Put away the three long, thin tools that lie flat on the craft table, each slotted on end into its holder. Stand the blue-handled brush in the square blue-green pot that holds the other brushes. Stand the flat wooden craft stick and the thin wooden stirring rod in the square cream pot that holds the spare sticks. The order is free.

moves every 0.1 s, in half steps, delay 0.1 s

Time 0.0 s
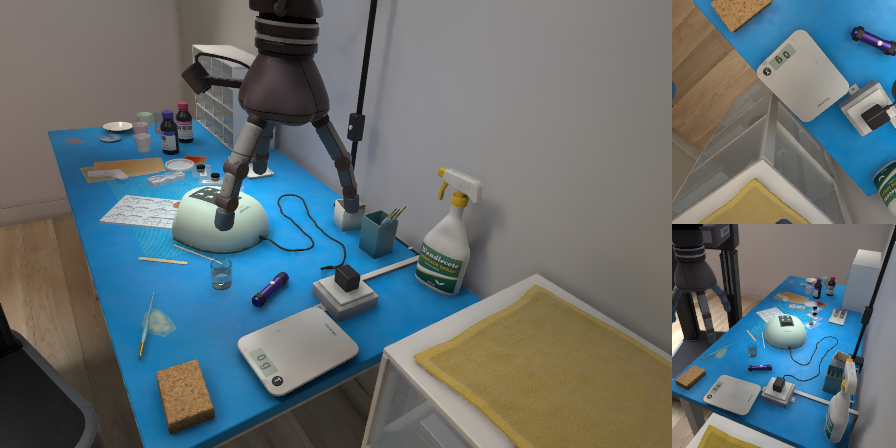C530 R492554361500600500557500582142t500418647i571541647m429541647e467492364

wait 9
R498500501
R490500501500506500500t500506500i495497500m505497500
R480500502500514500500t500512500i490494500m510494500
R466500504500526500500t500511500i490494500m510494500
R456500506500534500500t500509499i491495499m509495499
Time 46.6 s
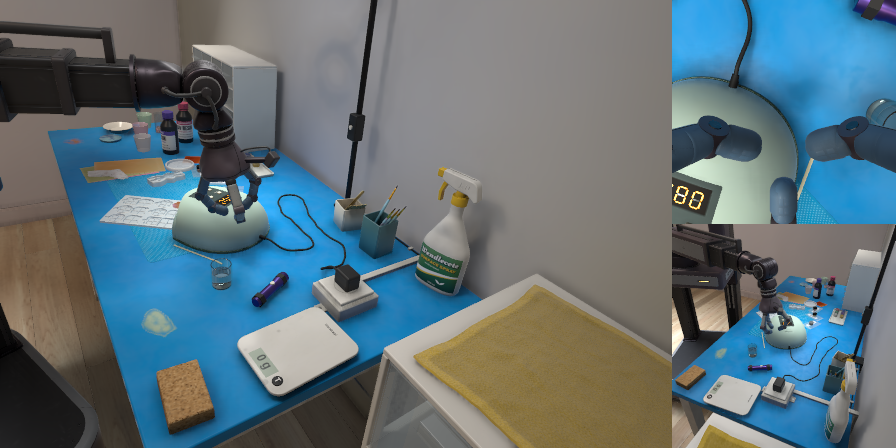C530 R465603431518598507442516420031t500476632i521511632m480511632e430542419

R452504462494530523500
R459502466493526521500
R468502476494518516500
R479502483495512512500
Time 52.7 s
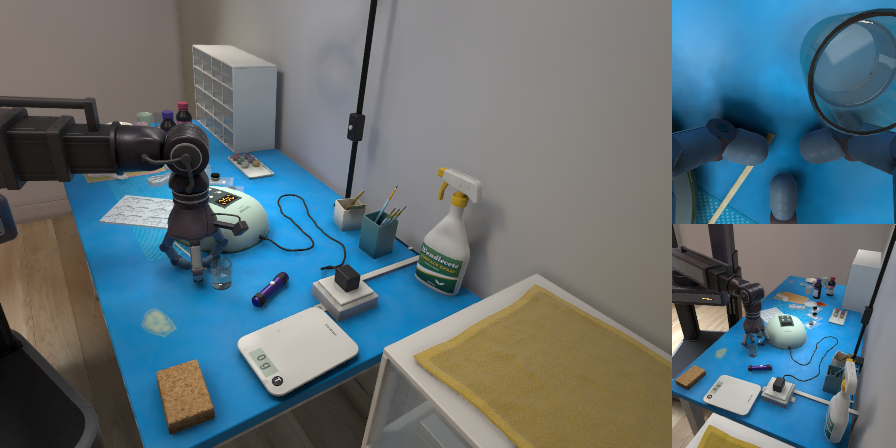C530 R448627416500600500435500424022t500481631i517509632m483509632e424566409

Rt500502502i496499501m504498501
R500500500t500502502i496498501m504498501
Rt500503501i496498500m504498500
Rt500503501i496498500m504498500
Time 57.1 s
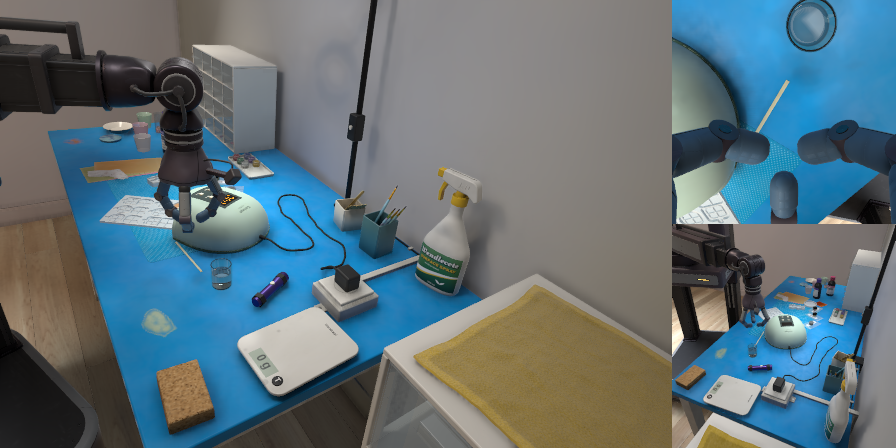C530 R447602417500600500424500434021t500481633i516509633m484509633e423540411

R500516500e500516500
R500532500e500532500
R500552500e500546500
R500566500e500554500
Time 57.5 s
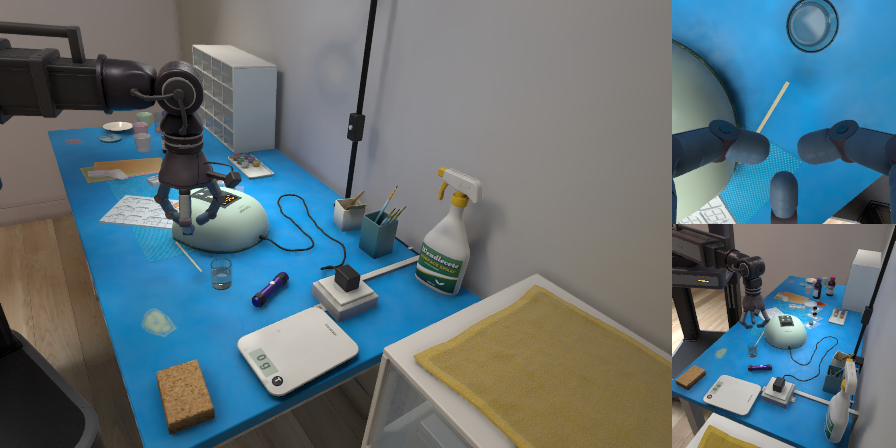C530 R447604417500600500424500434021t500481633i516509633m484509633e423543411

R500570500e500558500
R500570500e500558500
R499572498e500558500
R499570498e500558500
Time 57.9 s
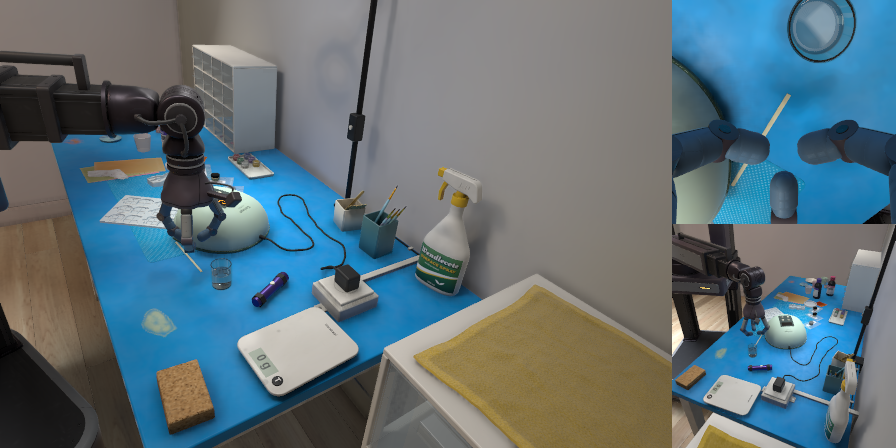C530 R447614418500600500424500434021t500481633i516509633m484509633e423552411

R500564500e500558500
R500548500e500550500
hold
hold
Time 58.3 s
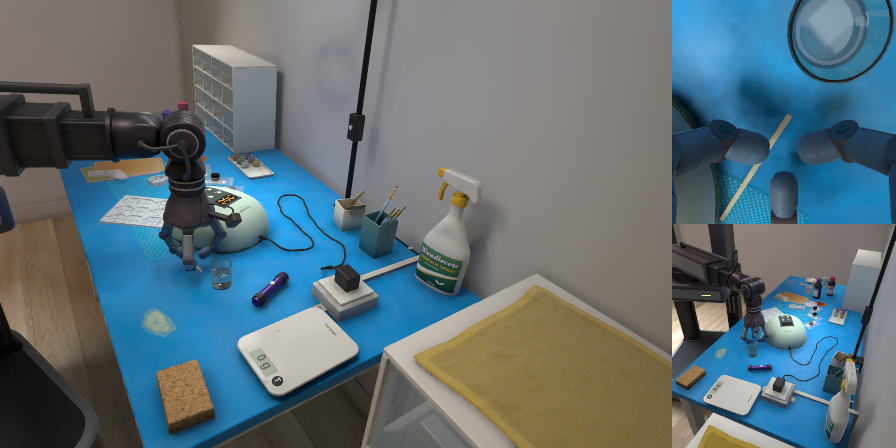C530 R447623417500600500424500434021t500481633i516509633m484509633e423562411

R500502500
hold
hold
R500502500
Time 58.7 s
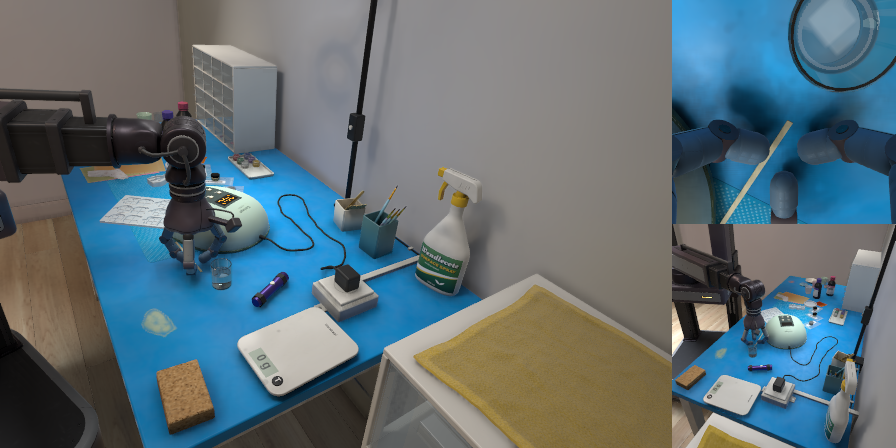C530 R447625417500600500424500434021t500481633i516509633m484509633e423563411

R500508500e500508500
R500514500e500514500
R500514500e500516500
R500510500
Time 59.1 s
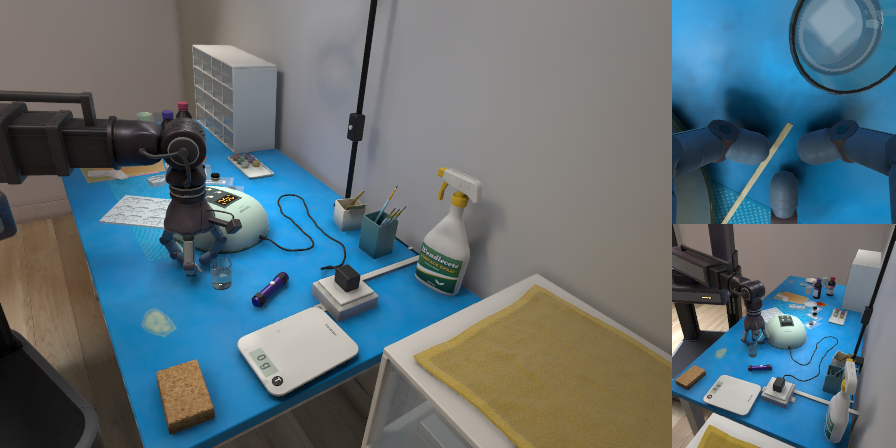C530 R447626417500600500424500434021t500481633i516509633m484509633e423564411

hold
hold
hold
Rt500505500i496498500m504498500
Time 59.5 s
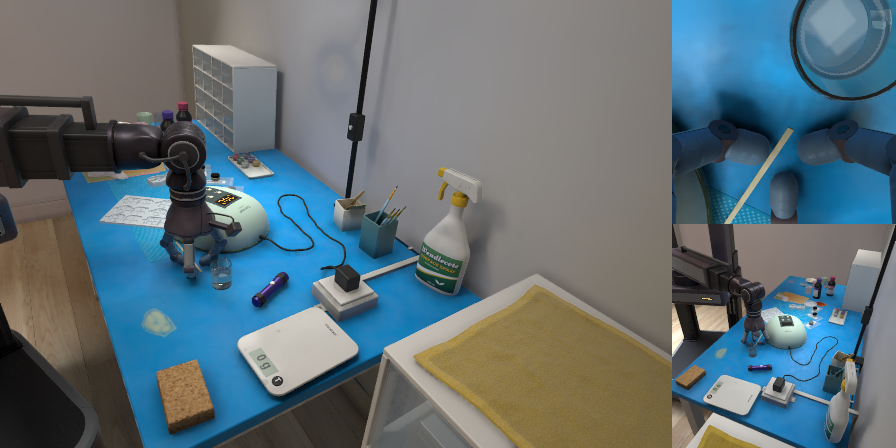C530 R447627417500600500424500434021t500481632i516509632m484509632e423566411

hold
Ri496498500
Rt500504501i496498501m504498501
Ri496498501m504498501
